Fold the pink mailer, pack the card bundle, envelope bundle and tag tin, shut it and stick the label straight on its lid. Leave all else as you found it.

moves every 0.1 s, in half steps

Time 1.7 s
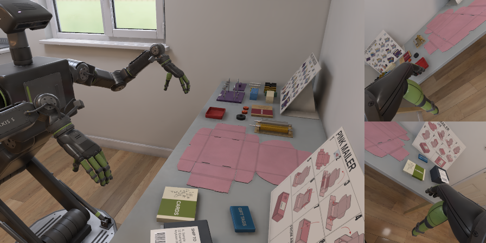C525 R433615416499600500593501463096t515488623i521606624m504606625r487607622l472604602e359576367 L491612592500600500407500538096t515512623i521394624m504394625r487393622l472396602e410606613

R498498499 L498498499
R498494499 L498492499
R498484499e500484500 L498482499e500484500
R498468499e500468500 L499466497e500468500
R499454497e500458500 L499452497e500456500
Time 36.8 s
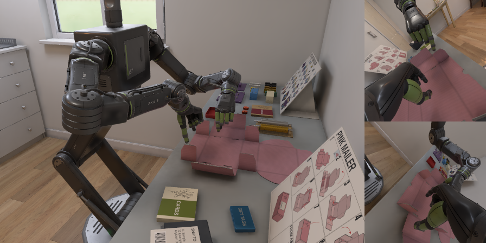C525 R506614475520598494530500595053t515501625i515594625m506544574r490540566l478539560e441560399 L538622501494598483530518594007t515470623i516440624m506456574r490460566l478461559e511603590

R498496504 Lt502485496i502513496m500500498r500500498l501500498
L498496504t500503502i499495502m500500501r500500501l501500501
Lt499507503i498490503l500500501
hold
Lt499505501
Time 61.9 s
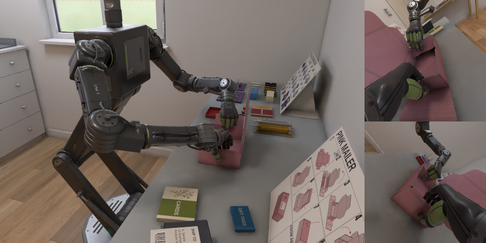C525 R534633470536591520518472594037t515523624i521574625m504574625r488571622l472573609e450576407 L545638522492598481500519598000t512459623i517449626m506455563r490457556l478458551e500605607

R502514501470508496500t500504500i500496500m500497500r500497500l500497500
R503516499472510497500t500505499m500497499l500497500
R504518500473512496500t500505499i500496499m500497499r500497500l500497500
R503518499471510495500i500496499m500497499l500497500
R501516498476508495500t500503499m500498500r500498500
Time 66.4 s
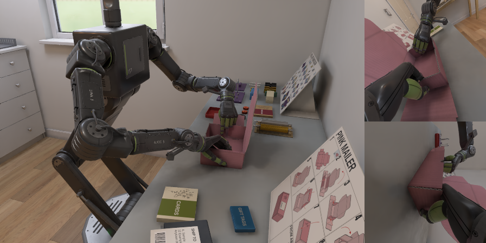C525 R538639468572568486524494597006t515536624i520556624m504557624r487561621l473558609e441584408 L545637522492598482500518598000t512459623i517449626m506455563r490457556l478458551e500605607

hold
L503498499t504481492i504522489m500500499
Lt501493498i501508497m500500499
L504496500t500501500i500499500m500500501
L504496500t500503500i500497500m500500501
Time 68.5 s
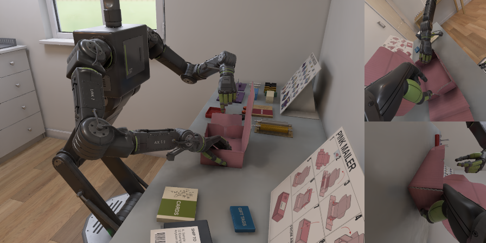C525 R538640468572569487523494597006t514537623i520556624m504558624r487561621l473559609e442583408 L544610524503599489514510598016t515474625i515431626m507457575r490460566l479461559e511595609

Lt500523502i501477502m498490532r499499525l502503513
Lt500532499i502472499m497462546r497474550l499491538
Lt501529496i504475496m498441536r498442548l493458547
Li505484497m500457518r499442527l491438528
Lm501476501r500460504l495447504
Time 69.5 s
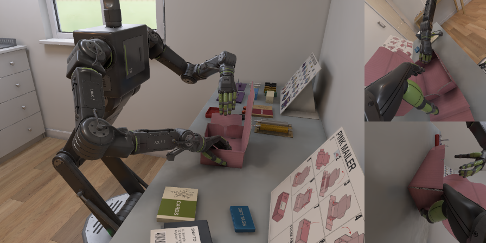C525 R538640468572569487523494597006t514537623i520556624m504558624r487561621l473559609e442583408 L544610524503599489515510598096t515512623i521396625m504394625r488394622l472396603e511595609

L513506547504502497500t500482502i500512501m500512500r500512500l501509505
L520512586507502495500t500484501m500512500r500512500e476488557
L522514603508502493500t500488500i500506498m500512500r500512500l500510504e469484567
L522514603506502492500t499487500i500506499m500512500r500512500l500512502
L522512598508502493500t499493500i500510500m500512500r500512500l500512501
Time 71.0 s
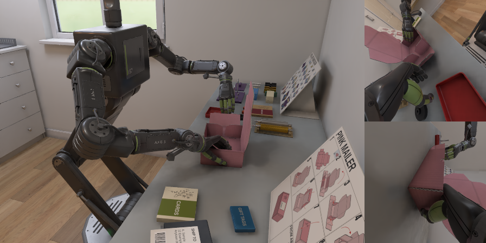C525 R538640468572568487523494597006t513537623i520557624m504558624r487561621l473560610e442583408 L554634569515599495519502598045t515483624i521423625m504423625r488422622l473420609e493590634

L494498459475504505500
L493488452470504505500
L491488451470506505500
L491490451470506505500
L492490449470504507500
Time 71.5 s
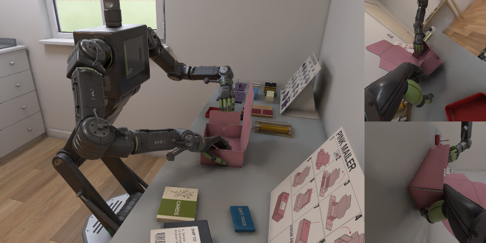C525 R538640468572568487523494597006t513537623i520557624m504558624r487561621l473560610e442583408 L551631555509594467523530593045t515483624i521423625m504423625r488422622l473420609e492597629

L492490445467504508500
L490490439468506506500
L488492438470506505500
L488494438473504504500
L488496438480504504500
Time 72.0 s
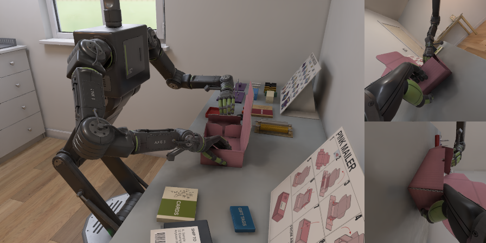C525 R538640468572568487523494597006t513537623i520557624m504558624r487561621l473560610e442583408 L548628539503581442525556579043t515483624i521426625m504423625r488422622l473420609e491605619

L490500439489502504500
L491502442496502500500i501496501
L491504446502500496500
L493502452505498494500i501499500
Rr500499500 L493502456510498494500
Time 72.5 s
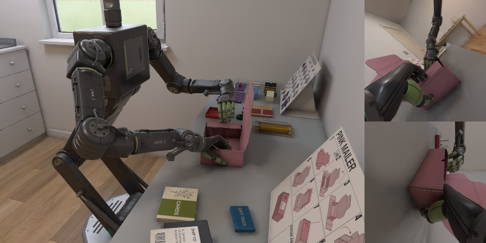C525 R538640468572568487523494597006t513537623i520557624m504558624r487561621l473560610e442583408 L546627525504580440526557578046t515483624i521421625m504423625r488422622l473420609e492609611

L494504459513498493500i500502500
L496506464513498493500
L499506479i500502500
Li500502500
hold
Li500502500
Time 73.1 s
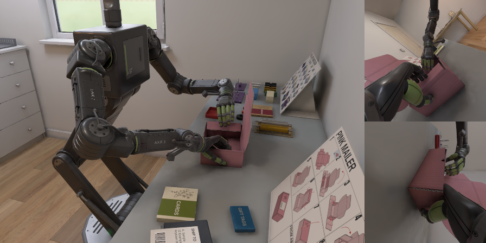C525 R538640468572568487523494597006t513537623i520557624m504558624r487560621l473560610e442583408 L545628520507583445527551581046t515484624i521422626m504423625r488422622l473420609e493609609

L500504500504498497500i500501500m500505500r500505500l500504500
L493512501516492490500
L486522502525488486500m500505500r500505500l500504500
L490520502526490484500t500494499i500503499m500501499r500503500l500504500
L500518500523492485500t500492499i500504499m500501499r500502500
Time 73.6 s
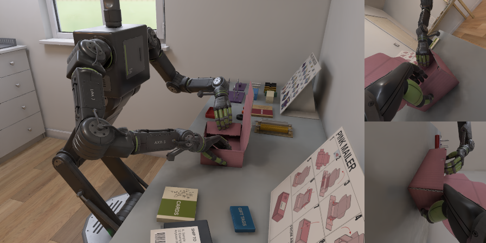C525 R538640468572568487523494597006t513537623i520557624m504558624r487560621l473560610e442583408 L543631521518589458526537589042t515482624i521423625m504427625r488428622l473425609e492608612

L507516499521492484500i500504500m500501500r500502500l500503500
L507518499523492485500t500496500i500504500m500502500r500502500l500502500
L505518498525490486500t500497500i500504500r500502500l500502500
L506520496525490486500t500497500i500504500m500502500r500502500l500502500
L508520497524490483500t500497500i500504500m500503500r500503500l500503500
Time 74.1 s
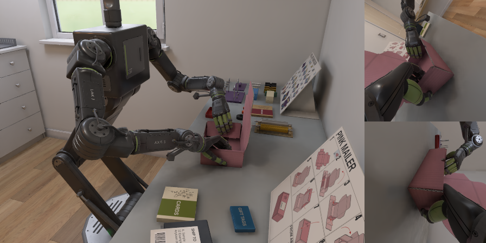C525 R538640468572568487523494597006t513537623i520557624m504559624r487560621l473560610e442583408 L545636521533592480521513597032t515475623i521427625m504429625r488431622l473429609e494608612

L507520499522490482500t500497500i500504500
L506514501515492487500t500496500i500505500m500503500r500503500l500503500
Lt500496499i500505499m500503499
Lt500495499i500507499m500504500r500502500l500502500
R503500499500500500500 L503500499t501494499i500507499m500505500r500502500l500502500
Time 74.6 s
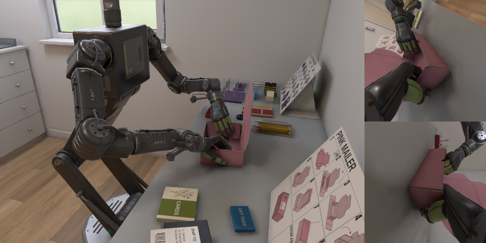C525 R538640468572568487523494597006t513537623i520557624m504559624r487560621l473560610e442583408 L546638521542590492517501599024t515469623i521429625m504432625r488435622l472433609e494609610

Lt501494499i500507499r500502500
Rt503512496m500496499 L502500501t501492498i499508499m501505499r500503500l500502500
Lt501489497i499508499l500502500
Lt501487496i500508498m500505498r500502500l500502500
R498502499m500497499r500499500 Lt502486496i500509498r500503499l500502500
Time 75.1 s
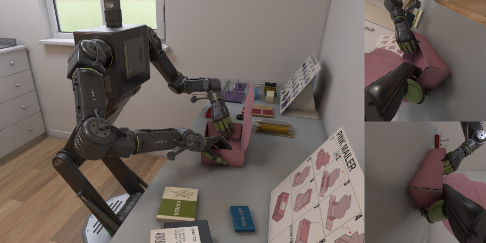C525 R538640468571569487523494597006t514537623i520557624m504558625r487561621l473560610e442583408 L547638521542590493517500599021t515469623i521432625m504434625r488437622l472436609e494609610

Lt502485496m500506499
Li500509498m500506499r500503499
R497510496500500496500 L499502502502500496500t502484495i500510497
R496524494499500493500 L503510504504498493500t502482494i499512497m500507497l500501500
R495532493497500492500r500498500l499498499 L502512505502498492500t503481493m501508497r500503499
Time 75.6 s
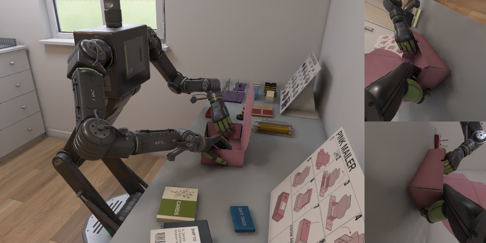C525 R538640469573568488523493597006t514537623i520557624m504558625r487560621l473560610e442584408 L547639522544589494517499599017t515467623i521434625m503436625r487438622l472438609e493609610

Rl500498499 L502510505496500496500t503481494i499512497
R496532491 L504510504488506501500t504482494r501504499l500501500
Rr500498499 L505508507481510506500t504481493i500513496m500509497
R496532491496498494500l500499500 L504508509477512506500t505481493r501505498
L504508506478512504500t505481492i499514495m500510496r500506498
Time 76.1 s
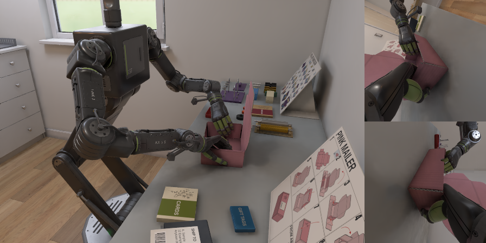C525 R538640469572568488523494597006t513537623i520557624m504558625r487560621l473560609e442583408 L547639523543588480522511597012t514463622i521435625m504436626r488438622l472439609e491607615

L504506504483508503500t505482493i499515495l501502499
hold
hold
hold
L504504497500496487500t505487496i500513496r501507497l500502500
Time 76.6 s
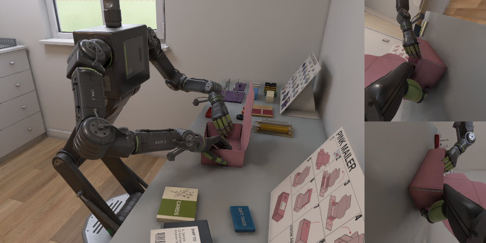C525 R538640469572568487523494597006t513537623i520557624m504558625r487560621l472561609e442583408 L547639523542587472526518595011t514462621i521435625m503436626r487437622l472438609e490607617

L504504496501492471500t505490497i500512496m501509496
L505504494502492465500t504491498i499511497r501506498
L508504493503492463500t503492498i499509497m500508497r500505498
L508504493503490463500i499508498m500507497r500504499
L510504494504490466500i500507498m500506497
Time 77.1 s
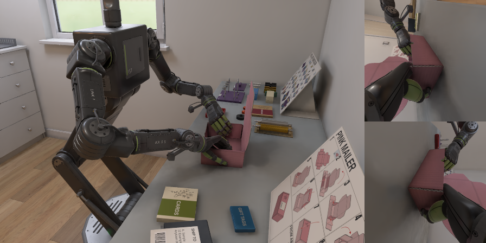C525 R538640468572569487523494597006t513537623i520557624m504558625r487560621l472560609e442583408 L548639522566571478523508597012t517465623i521437625m504438625r487440621l472440609e482611616

L510512494503494477500t500490497i500506499m500504498
L508522493t497490497i500505499
L506530492i499505499m500502500r500501500
L504536491
L504536491
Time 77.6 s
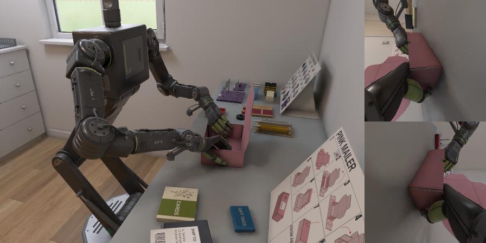C525 R538640468572568487524494597006t513537623i520556624m504558625r487559621l472560609e443583408 L548639521572567481521505598010t518466623i520442624m504441624r488442621l472440609e479613614

Lr500501500
Rl500499500 L504522500
L505512507
L507504508t500487497i500503499m501502500l500501500
Rl500498500 L505498507
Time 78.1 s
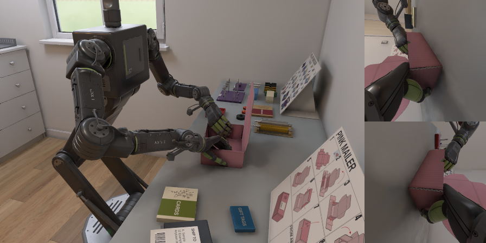C525 R538640468572569487524494597006t513536623i520556624m504558625r487559621l472560609e442584408 L549639522571568482521504598008t517464623i520441624m504441624r487442621l472440609e479613614

L504500504i500505499m500504499r500502499
L504506500t499489496i500505499m500504499
Rl500498499 L504512500t498488496m500504499l500501500
L504520500m500504499
L504526500
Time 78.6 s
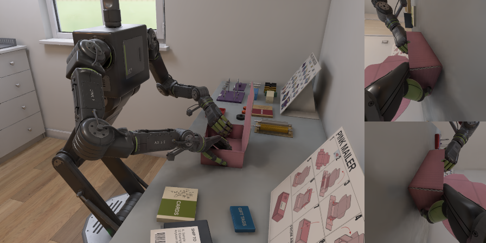C525 R538640468572569487524494597006t513536623i520556624m504558625r487559621l472559609e442584408 L549639522572567482520505598005t518464624i520444624m504443625r487442621l472441609e478613614

L504532502t499487496
L504536502
L504538500
hold
Ll500501500
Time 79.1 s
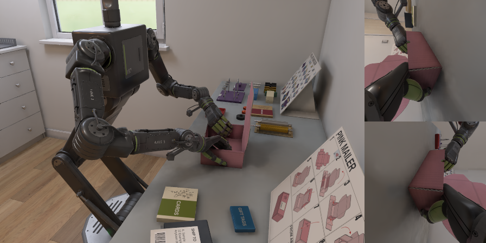C525 R538640468572569486524494597006t513536623i520556624m504557625r487559621l472559609e442584408 L549639521572567482520505598005t516464624i520444624m504444625r487442621l472441609e479613614

hold
Lr500501500
hold
R498530495t503511497 Lt501489496m500502499
R498524495t501504499i500499500m500499500l500499500 L504528502t500496499i500501500m500501500r501500500
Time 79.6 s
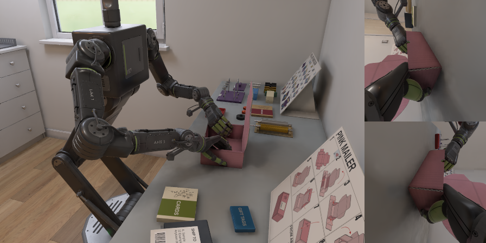C525 R538640468571569486524494597006t513536623i520556624m504557624r487559621l472559609e442584408 L549640521571568482520505598006t515464624i520444624m504444625r487442621l472442609e479613614

R500516496t500499500i500501500m500501500r500501500l500501500 L504520502t500501500i500499500m500499500r500499500l500499500e485500508
R501510494t500497500i500503500m500503500r500503500l500503500 L503514504t500503500i500497500m500497500r500497500l500497500e485500508
R501504494t500496500i500505500m500506500r500506500l500506500 L503508504t500504500i500495500m500495500r499495500l500494500e488500510
R498502495t501484500i500517501m500516500r500514500l500516500 L503506504t500516500i500484501m500484500r500484500l501487500e491498509
R498498495m500515500r500515500l500513501 L501502503i500484501m500484500l500486500e494498508
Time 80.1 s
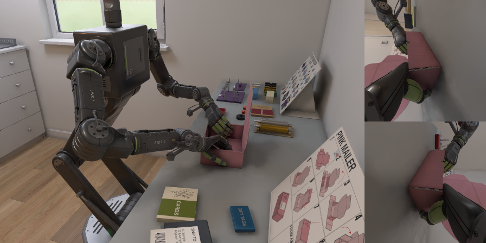C525 R538639468572568487523494597021t513529624i520564624m504565625r487566621l472567609e441584408 L549639521572567482521505598020t515472624i520437624m504436625r487435621l472435609e478613614

R488474496t502489501i500512501m500511501l500512500 L491474504i500488501m500488500r500488500l500488500e492496512
R478444500 L479440507t500504500i500494500r500495500l500492500e493494514
R472420506i501502500 L470412505e499492511
R472414506503502499500 L471406508498498499500e507494504
R477408497507510504500 L484406528495488506500e506494505
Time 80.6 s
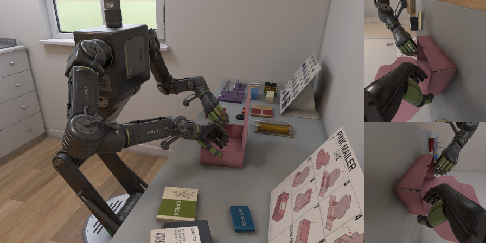C525 R533625468573567487523494597043t515518625i521575625m504576626r487577621l472578609e436579404 L544623523573565481521505598044t515483624i521424625m504424625r487424621l473421609e478612616

R480406486513522506500 L496414554491476513500e500494513
R474432467519532512500 L501444588488464519500
R462470450523540516500 L505478614486458524500
R457490438525542517500 L517494623485454526500e442478554
R456496436525544517500 L532496619485452526500e456486534
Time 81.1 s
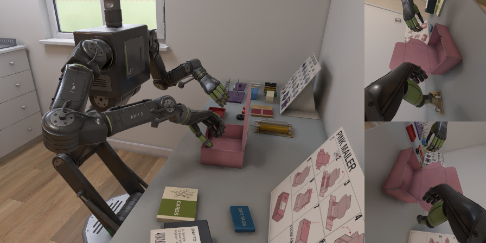C525 R524611457560578479552482583043t515518625i521576625m504576626r487577621l472578609e424572400 L545611547564577495487517598044t515483624i521424625m504424625r487424621l473421609e470608626

R457498434525544517500 L562498605484452528500e492494512
R458498432525544517500 L589498591484452528500
R459498430525544517500 L608498579485452526500
R460498433525544517500 L617498570487452527500
R458496432525544517500 L620496564485452526500
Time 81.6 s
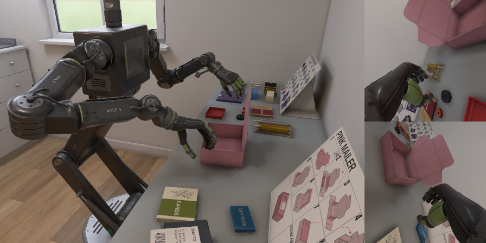C525 R512611439537591479584478550043t515518625i521576625m504576626r487577621l472578609e410561398 L567611572541591506442522578044t515483624i521424625m504424625r487424621l473421609e479606625

R458496432525544517500 L622496565486454524500e589484460
R456498431523544516500 L622498565486454524500
R456500431523542516500 L620500564486454524500
R459516435525542517500 L615512564486454524500
R463536444525542517500 L605532559486456524500
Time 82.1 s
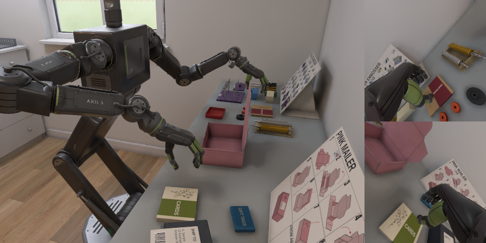C525 R500613421515598491599486508043t515518625i521576625m504576626r487577621l472578609e401545399 L598612589515599504411512543044t515483624i521424625m504424625r487424621l473421609e504598615

R477572462520536514500 L570572539488466519500
R489598481515526510500 L532604516495478511500
R495574497508514506500 L507582504500490504500
R496528503 L497532501
L497504501501500498500
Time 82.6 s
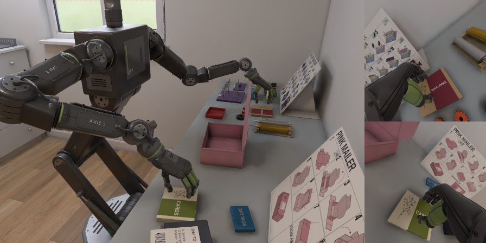C525 R497630416505600500599495486043t515518625i521576625m504576626r487577621l472578609e403552398 L608630594504600500404504526044t515483624i521424625m504424625r487424621l473421609e509597608

L497500501
hold
R500498500
hold
L497498501
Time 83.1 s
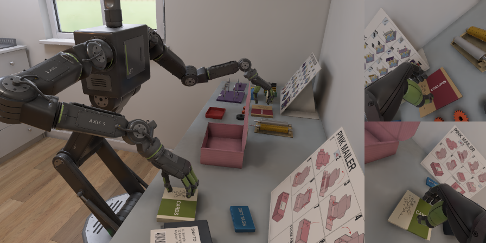C525 R497630416505600500599495486043t515518625i521576625m504576626r487577621l472578609e403552398 L608630594505600500404504526044t515483624i521424625m504424625r487424621l473421609e509597608

hold
L496496503
hold
hold
Rt500499500i500503501
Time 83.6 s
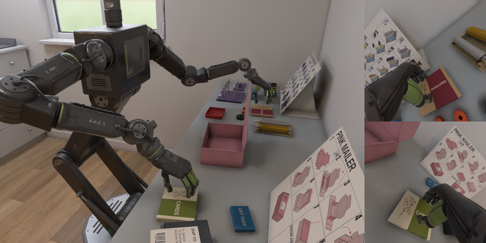C525 R497629416505600500599495487043t515518625i521576625m504576626r487577621l472578609e403552398 L607630594505600500404505526044t515483624i521424625m504424625r487424621l473421609e509597608

Rt500488501i500516500m500508500r500503501l500501500
Rt498469497i500530495m500521498r500516500l499509498
Rt499457489i500544485m500538492r500534494l499519495
Rt501461482i499533486m500542485r500542487l497534485
Rt501475484i500523487r501536484l496536477
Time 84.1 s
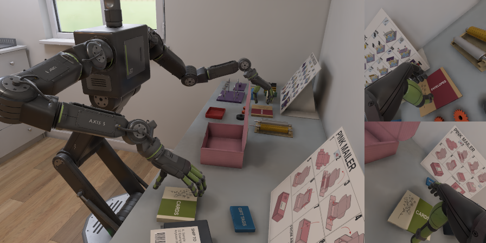C525 R497629416505600500599495487096t515470613i521623612m504620615r487617613l470608600e403552398 L607630594505600500404505526044t515483624i521424625m504424625r487424621l473421609e509597608

Rt500490491m500515491l499525480
Rt500497496m500507495r500509494
hold
R497506501t501504504i500493505m500495504r500495504l502496505
R495526502m500495504
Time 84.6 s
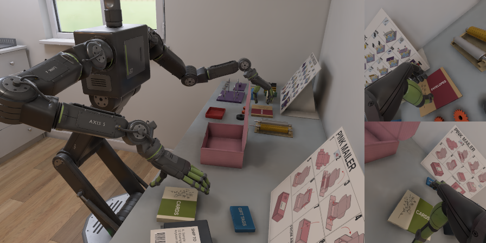C525 R497631416505600500599495487096t515466609i521626610m504627611r488628607l470622587e403552398 L607630594505600500404505526044t515483624i521424625m504424625r487424621l473421609e509597608

R495540502i500494505m500495504r500495504l501495505
R497542501t500503503i500496504m500496504r500496504l501496504
R497538501t500503502m500496503r500496503
R497538501t500504502m500497502
R497530501i500499500m501500500
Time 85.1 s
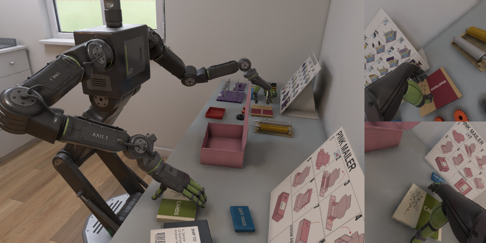C525 R496642416505600500599495487096t515471613i521621615m504621616r488622612l472617592e405559399 L607630594505600500404505526044t515483624i521424625m504424625r487424621l473421609e509597608

R497514501i500497501m500499501
R499502502t500499500i500500499m500500501
Ri500499500m500499500
Rt500503502i500497501m500498500
Rt500509505i500494503m500496501
